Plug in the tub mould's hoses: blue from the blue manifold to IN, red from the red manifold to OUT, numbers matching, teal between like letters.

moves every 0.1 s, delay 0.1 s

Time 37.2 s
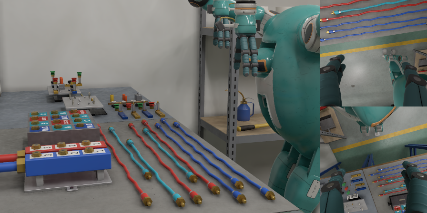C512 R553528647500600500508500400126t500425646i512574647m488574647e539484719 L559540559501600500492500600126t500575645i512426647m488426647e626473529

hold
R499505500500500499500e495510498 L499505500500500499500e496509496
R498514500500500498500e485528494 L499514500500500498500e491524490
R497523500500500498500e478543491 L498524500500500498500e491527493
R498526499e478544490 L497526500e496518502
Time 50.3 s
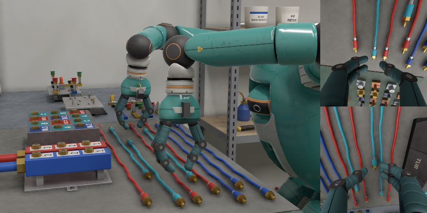C512 R479585575491599513404495471026t500478645i512521646m488521646e504522639 L510582471500599484595505531025t500522645i512479647m488479647e580516454

R499517501 L500525499500502500500
R500515501 L500524500
R500512500 L500521500
R500508500 L499518500
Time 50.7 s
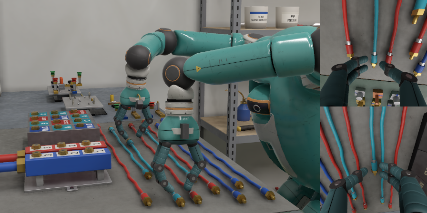C512 R479593576491599513404495471026t500478645i512521646m488521646e503527639 L510594471500599484596505528025t500522645i512479647m488479647e578520454

R500505500 L500515500
R501503500 L500512500
R504502501 L500510500
R507502502
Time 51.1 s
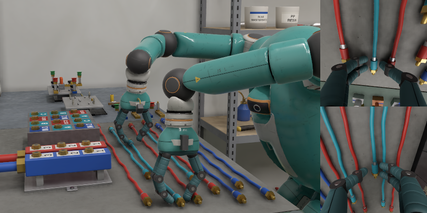C512 R479595576490599513404494471026t500478645i512521646m488521646e503528639 L510598471499599484596505529025t500521645i512479647m488479647e578521454

R505501502
R501501500 Lt500502502
R497505498e500499498
R495509498 Le499498501
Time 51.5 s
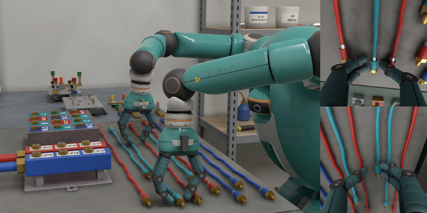C512 R481595576490599513404494471026t500478645i512521646m488521646e503528641 L510598471500599485596505529025t500521644i512479646m488479647e578521454

R496509498
R497507499 Lt500503502
R498505499t500503500i500496500m500496500 Lt500499502i500504501m500504500
Rm500495500 Lt500497501i500505500m500505500
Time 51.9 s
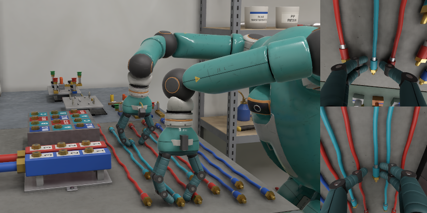C512 R480598576491599513404495471026t500478645i512521646m488521646e503529640 L510598471500599485596505529025t500521645i512479646m488480647e577520454

R498505499500500500500i500495500 Lm500505500
Rt500503501i500495500m500495500 Lt500496500i500506500m500505500
Rt500503501m500495500 L499511499t500496500i500505500m500505500
Rt500504500i500495500m500495500 Li500505500m500505500
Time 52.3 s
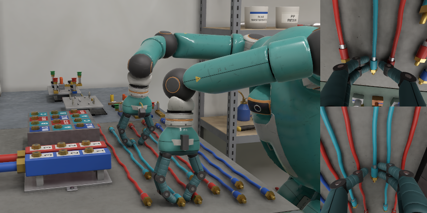C512 R480598576491599513404495471020t500480645i512516646m488517647e503529640 L510598471500599485596505528019t500519645i512482647m488484647e577520454

Rt500505500i500495500m500495500 Lt500496501i500505500m500506500
Rt500505500i500495500m500495500 Lt500501501i500505500m500500499
R498505500t500502500i500495500m500495500 Li500505500m500500499
Rt500506498i500496498m500495498 Li500505500
